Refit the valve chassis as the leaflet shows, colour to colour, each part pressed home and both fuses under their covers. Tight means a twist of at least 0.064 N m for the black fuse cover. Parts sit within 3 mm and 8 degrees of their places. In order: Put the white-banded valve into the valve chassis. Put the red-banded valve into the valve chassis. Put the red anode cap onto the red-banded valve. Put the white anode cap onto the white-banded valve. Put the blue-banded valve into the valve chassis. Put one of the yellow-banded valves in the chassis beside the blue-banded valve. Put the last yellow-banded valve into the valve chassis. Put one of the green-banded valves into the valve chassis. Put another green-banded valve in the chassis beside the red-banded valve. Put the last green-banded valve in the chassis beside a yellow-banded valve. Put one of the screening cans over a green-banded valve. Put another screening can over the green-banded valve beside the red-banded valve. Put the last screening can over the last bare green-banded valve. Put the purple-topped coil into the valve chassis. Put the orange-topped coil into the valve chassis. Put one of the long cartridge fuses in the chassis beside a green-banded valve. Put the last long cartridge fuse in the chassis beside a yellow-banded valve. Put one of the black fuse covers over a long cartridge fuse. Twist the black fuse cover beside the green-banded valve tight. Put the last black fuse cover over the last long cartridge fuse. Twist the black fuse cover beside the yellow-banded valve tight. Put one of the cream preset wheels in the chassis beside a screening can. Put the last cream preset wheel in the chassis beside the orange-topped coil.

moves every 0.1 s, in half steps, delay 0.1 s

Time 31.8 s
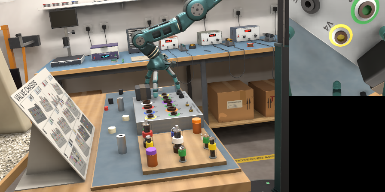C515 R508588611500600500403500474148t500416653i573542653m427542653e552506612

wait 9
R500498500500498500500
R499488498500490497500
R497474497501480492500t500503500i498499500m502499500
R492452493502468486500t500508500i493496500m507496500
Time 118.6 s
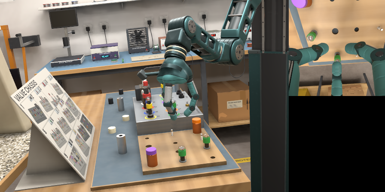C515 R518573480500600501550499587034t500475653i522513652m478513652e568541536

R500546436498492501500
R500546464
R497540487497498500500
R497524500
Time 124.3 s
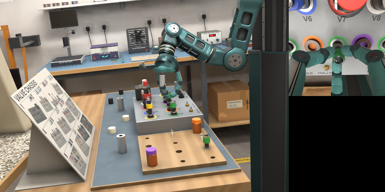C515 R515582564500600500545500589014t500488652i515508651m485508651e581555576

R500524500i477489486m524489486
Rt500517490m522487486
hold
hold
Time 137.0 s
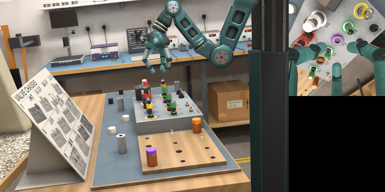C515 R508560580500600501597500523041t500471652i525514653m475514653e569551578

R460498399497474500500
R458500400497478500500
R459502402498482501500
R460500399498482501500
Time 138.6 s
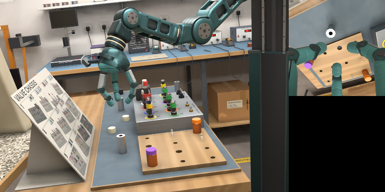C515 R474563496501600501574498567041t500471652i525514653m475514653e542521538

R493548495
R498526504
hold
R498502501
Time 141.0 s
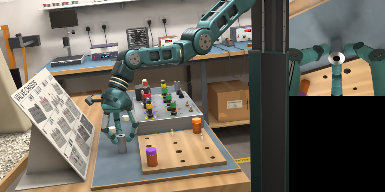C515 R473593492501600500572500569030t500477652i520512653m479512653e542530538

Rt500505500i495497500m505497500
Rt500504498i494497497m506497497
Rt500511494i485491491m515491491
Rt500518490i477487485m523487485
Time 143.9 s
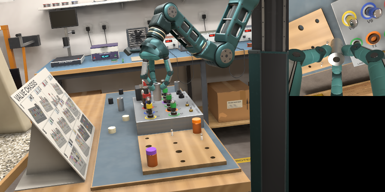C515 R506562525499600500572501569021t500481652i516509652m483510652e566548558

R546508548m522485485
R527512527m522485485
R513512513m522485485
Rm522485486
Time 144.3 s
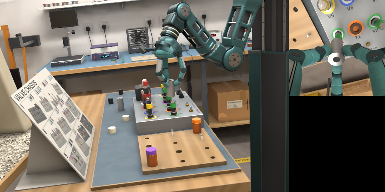C515 R517564536499600500572500570021t500481652i516509652m483510652e574553564

Rm522485486
Rm522485486
Rm522485485
R500504500m522485485
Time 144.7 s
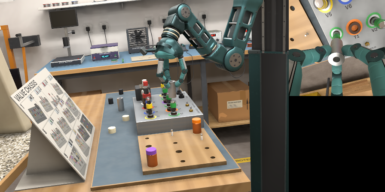C515 R517565537500600500572500570021t500481652i516509652m483510652e575553564

R499512498m522485486
R499522498m522485486
R500528500498500501500m522485486
R500530500m522485486
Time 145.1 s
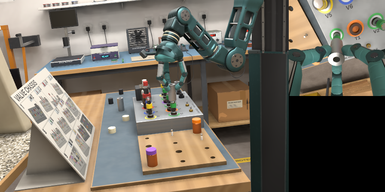C515 R517568536500600500572499570021t500481652i516509652m483510652e576554565

R500532500m522485486
R500532500m522485486
R500532500m522485486
R500530500m522485486
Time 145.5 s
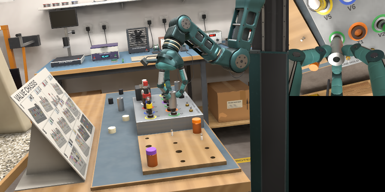C515 R517575536500600500572500570021t500481652i516509652m483510652e581555566

R500526500m522485486
R503522500m522485486
R500520500m522485486
R500518500m522485486
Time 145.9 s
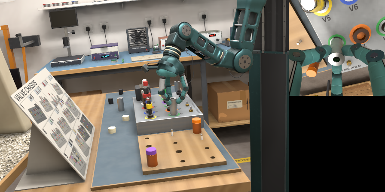C515 R517581536500600500572500570021t500481652i516509652m483510652e584556568

R500522500i479487487m522485486
R500524500m522485486
R500522500m522484486
Rm522484486
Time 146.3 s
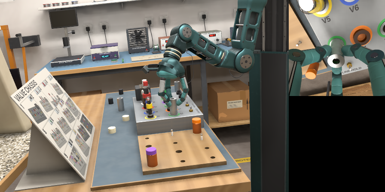C515 R517582537499600499572501570021t500481652i515509651m483510652e585556568

Rm522484486
Rm522484486
Rm522484486
Rm522484486
R502510499i480488488m522484486
R502502499t500516492i482489490m520485488
R500500497t500508497i491495496m509493495
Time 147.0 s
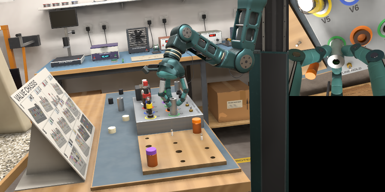C515 R517582537499600500572501570021t500481652i515509651m483510652e585556568

Rt500500499i499500500m501500500
Rt500499500i501500500m499500500
Rt500498500m499501500
Rt500498500i501501499m499501499
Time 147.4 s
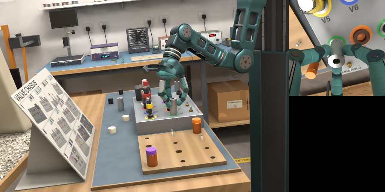C515 R517582537500600500572500570024t500479652i517510652m481511652e585556568

Rt500496500i502501499m497502499
R500500500t500495500i506503500m496502500
Ri507504501
Ri505503501
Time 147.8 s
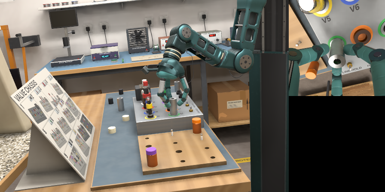C515 R517582536500600500572500570031t500475652i520511652m479512652e585556568

Rt500499501i502501501
R500486500
R500468500t500498500i501500500m498501500
R500458510t500498500
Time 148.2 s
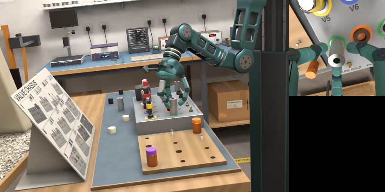C515 R518581536500600500572500570038t500473653i524514653m477513652e584556568

R502456524
R505462550500502500500
R507472579
R511482596500504497500
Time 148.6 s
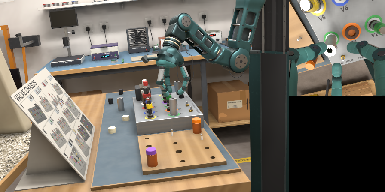C515 R518572542499600500572501569040t500471652i525514653m476514652e581555568

R512488604
R511494606502502499500
R511498606502504499500
R511500606502506499500
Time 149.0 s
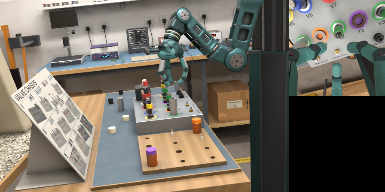C515 R520569564500600499574501568041t500471653i525514653m475514652e582556575

R510500605501508502500
R510500605503518500500
R512500604502528499500
R512500604502530499500
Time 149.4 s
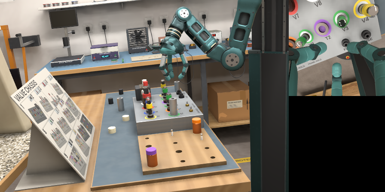C515 R523569588499600499579501561041t500471653i525514653m475514652e583556582

R510500605502528499500
R510500605502524499500
R511502606502518499500
R511502606503514500500
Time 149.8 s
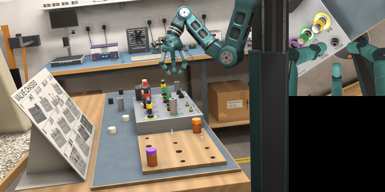C515 R525569611500600499590500544041t500471653i525514653m475514652e582554590

R511502606503508500500
R510508605
R512516604500496500500
R510524592500490500500
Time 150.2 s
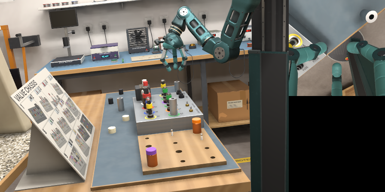C515 R528569631500600500593500538041t500471653i525514653m475514652e580551601

R507530576503484500500
R505538557503478500500
R504546540503470500500
R503546526503474500500
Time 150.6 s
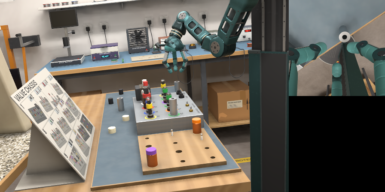C515 R530577652500600499587500548041t500471653i525514653m475514652e579546611

R502542512500486500500
R501528504
hold
R500502500
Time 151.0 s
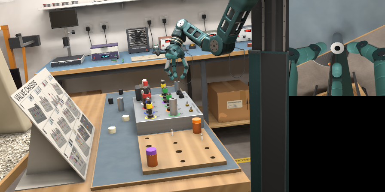C515 R530585655500600499581500559041t500471653i525514653m475514652e579545613

hold
hold
R500512500
R500528500t500501500i499499500
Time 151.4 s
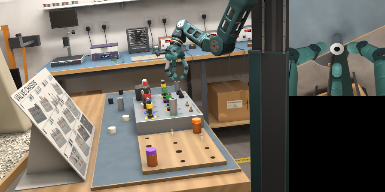C515 R530586655500600500581500559041t500471653i525514653m475514652e579545612

R500534500t500505500i495497500m504498500
R500532500
R502520499t500505500i495497500
R502508499t500505500i495497500m504498500
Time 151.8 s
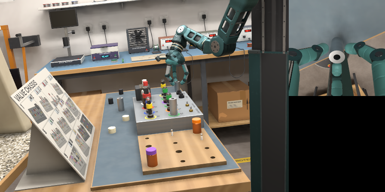C515 R530593655500600499581500559032t500476653i521512653m478513652e579546612

Rt500505500i495497500m504498500
R500500500t500505500i495497500m504498500
Rt500501500i499500500m501499500
Rt500506497i492495496m507496497
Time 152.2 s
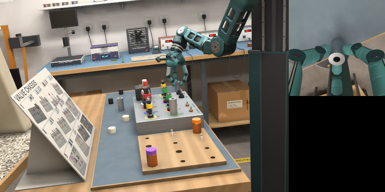C515 R530593655500600500581500559025t500480653i517510653m481511653e579546611

Rt500513493i483490489m516491491
R500488500t500519490i475486484m524486485
R499470498503500500500
R499452496503506500500
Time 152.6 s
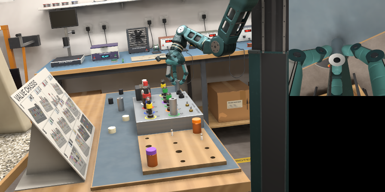C515 R530591655500600500581500559021t500482651i516509652m482510652e579546611

R500438490500514500500
R498430481498524501500
R496430470500530500500
R494436454499532498500
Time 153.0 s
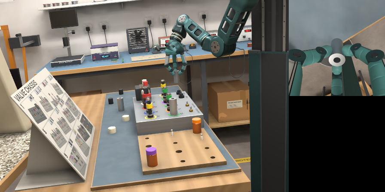C515 R530578652499600501588500548021t500482651i516509652m482510652e579546611

R489442439499532498500
R487450423500528500500
R486462409500522500500
R484476400498514501500
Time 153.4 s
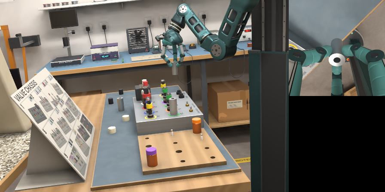C515 R527565638500600501596500527021t500482651i516509652m482510652e578549605

R483486396
R483494396499498498500
R484500397499490498500
R484502397499484498500
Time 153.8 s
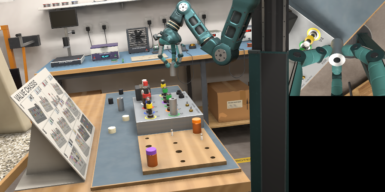C515 R524563615500600501597500525021t500482651i516509652m482510652e578552594

R483500396498482501500
R483500396498476501500
R484500397500470500500
R484502397499468498500
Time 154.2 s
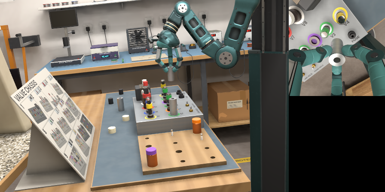C515 R520563592500600501592500540021t500482651i516509652m482510652e578554584

R484502397497470500500
R485502404497478500500
R486504416498488501500
R489508439
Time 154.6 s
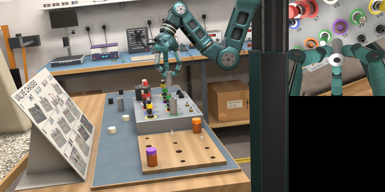C515 R517563571500600501582499557021t500482651i516509652m482510652e576554577

R495512465
R497508484
hold
Ri476488486m523487486
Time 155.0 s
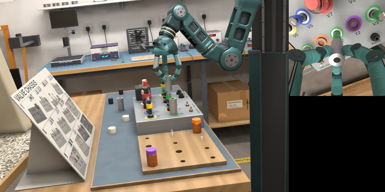C515 R516565564500600501582500557021t500482651i516509652m482510652e577554574

Ri476488486m523487486
Ri476488486
R498506501i476488485
R497512503499500498500i476488485
R498518501i476488485
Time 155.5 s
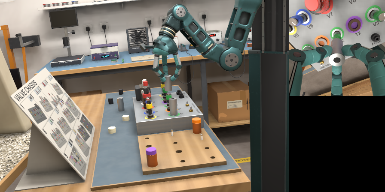C515 R515566564499600500582500557021t500482651i516509652m482510652e577554574

R500524500i476488486
R500530500i476488486
R500534500i476488485m524487486
R500532500i476488485m524487486
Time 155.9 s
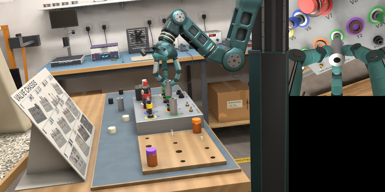C515 R515571564500600500582500557021t500482651i516509652m482510652e580555574

R501530502i476488485m524488486
R500528500i476488485m523488486
R500528500i476488485m524488486
R502524499i476488485m524488486
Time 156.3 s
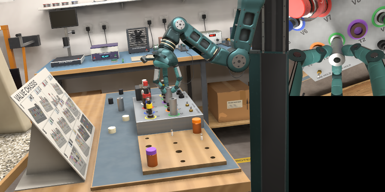C515 R515578564500600500582500557021t500482651i516509652m482510652e584556574

R502518499i476488485m524488486
R500516500i476488485m523488486
R502524499t500516492i476488486m523488486
R502524499i476489486m523488487
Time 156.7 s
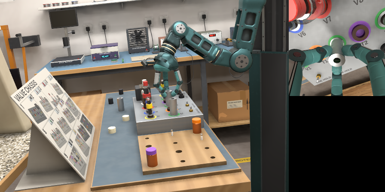C515 R515581564499600500582501557021t500482651i516509652m482510651e586557574

R502522499i476489486m523488487
Ri476489486m523488487
Ri476489486m523488487
R503516500i476489486m523488487
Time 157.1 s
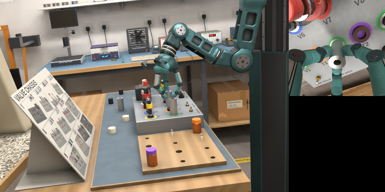C515 R515582564499600500582501558021t500483651i516509652m482510651e587557574

Ri476489486m523488487
Ri476489486m523488487
R503510500i476489486m523488487
R503502500t500514493i478490487m521489488
R503500500t500507497i489495495m510495495
Rt500500499i499500500m501500500
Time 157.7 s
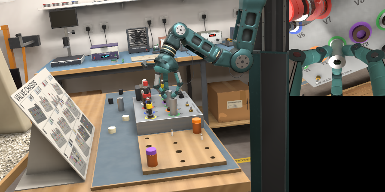C515 R515582564500600500582500558021t500482651i516509652m482510651e587557574

Rt500499500i501500500m499500500
Rt500499500i501501500m499501500
Rt500499500i501501500m499501500
Rt500497500i503502500m497502500
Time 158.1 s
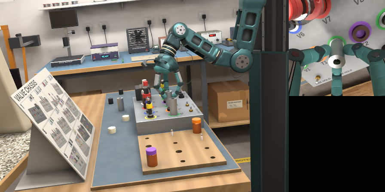C515 R515582564500600500582500557026t500480652i518510652m481511651e587557574

Rt500494500i506503499m496502500
Rt500493501i505503500m497502501
Rt500496501
hold
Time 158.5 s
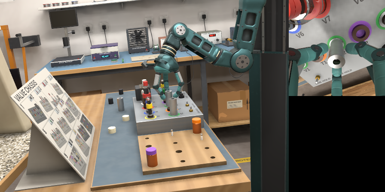C515 R515582564500600500582500557036t500473652i523513652m477513652e587557574

R499484498
R497464500t500499500i501501500m499501500
R495438504500502500500
R489414509
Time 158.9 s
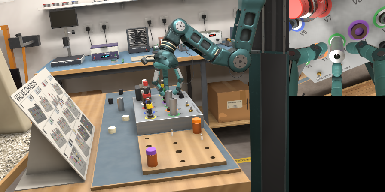C515 R515577564500600500582500557038t500472653i524514652m476514652e585556574

R471416521500502500500t500499500
R452432536
R433458551500504497500
R418480561
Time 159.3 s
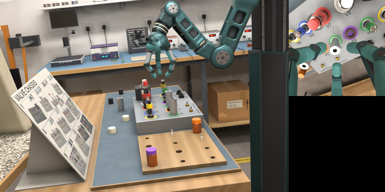C515 R507560570500600500583500556040t500471653i524514652m476514652e570552576

R413494565500504500500
R412498566501506502500
R413500567501506502500
R412502566500504503500
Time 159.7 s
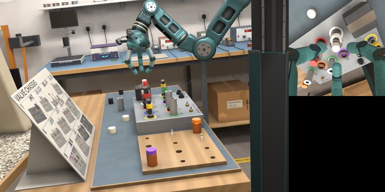C515 R491559582501600500585499553040t500471653i525514652m476514652e555543583

R415506563500504503500
R420514560501504502500
R433536551
R447562540501504504500
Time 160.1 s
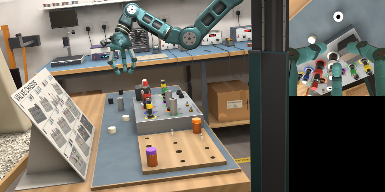C515 R470561598502600499586499550040t500471653i525514652m476514652e543532590

R464584526501504504500
R478596515
R489586506501502502500
R498564501
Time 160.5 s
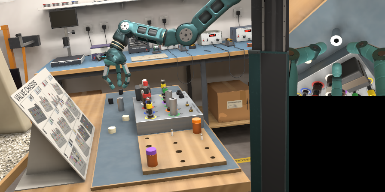C515 R463579603501600499587499548040t500471653i525514652m476514652e541529593

R502538499
hold
hold
hold
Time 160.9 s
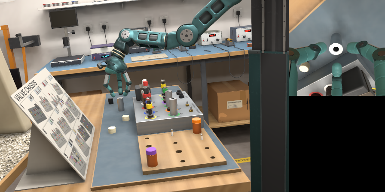C515 R463586603501600500588500548040t500471653i525514652m476514652e542529593

hold
hold
R499518498
R499534498t500503500i498499500m502499500
R499536498t500505500i496498500m504498500
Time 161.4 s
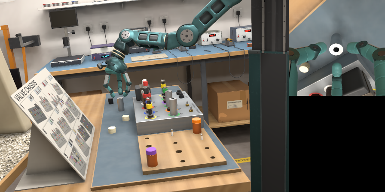C515 R463587603500600500588500548040t500471653i525514652m476514652e542529593

R499528498t500505500
R499516498t500505500i496498500m504498500
Rt500505500i496498500m504498500
Rt500505500i496498500m504498500
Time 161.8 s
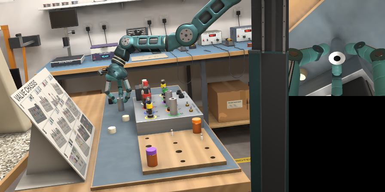C515 R463593603501600500588500548031t500477653i521512652m479512652e541529593

Rt500505500i496498500m504497500
Rt500501500i499500500m501500500
Rt500507496i491495495m510494495
R500498500t500514492i482490489m518489489
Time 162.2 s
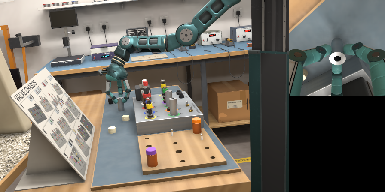C515 R463593603500600500588500548025t500480653i519511653m482511653e541529593

R500484500501502502500t500520489i476486485m524486484
R500466500i478487486m523487485
R504444499500506500500t500518491i478487487m523487486
R506422498500510500500
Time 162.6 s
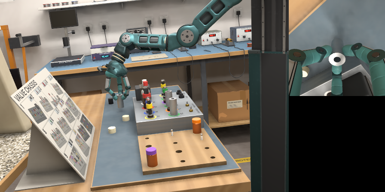C515 R463588603500600500588500547021t500482652i517510651m483510652e542530592

R513410497500514500500
R523406494499516498500
R537416491500516497500
R550432488502514499500
